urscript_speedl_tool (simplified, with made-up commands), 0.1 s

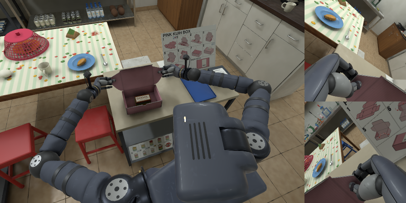R 64 667 731, -95 32 1, 10 28 95, 0, tips 16 40 123, 20 53 123, 3 52 125, -12 52 122, -27 54 109. L -211 665 648, 78 32 54, 62 -28 -74, 0, tips 15 -41 124, 19 -53 125, 5 -52 126, -13 -52 122, -27 -50 110. Base. Camera 1596, 2 80 60, 100 -3 0

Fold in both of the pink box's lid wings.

right: speedl(in_tool([0.001, -0.031, -0.012, -0.78, 0.01, 0.16]), a=5)
right: rq_move(255)
right: set_thumb([0.000, 0.000, 0.000])
right: set_index([-0.004, -0.012, 0.003])
right: set_middle([0.000, 0.000, 0.000])
right: set_ring([0.000, 0.000, 0.000])
right: set_little([0.000, 0.000, 0.000])
left: speedl(in_tool([-0.003, 0.034, -0.008, 0.73, -0.02, -0.16]), a=5)
left: rq_move(255)
left: set_thumb([0.000, 0.000, 0.000])
left: set_index([0.000, 0.000, 0.000])
left: set_middle([0.000, 0.000, 0.000])
left: set_ring([0.000, 0.000, 0.000])
left: set_little([0.000, 0.009, -0.010])
set_base([0.000, 0.000, 0.00])
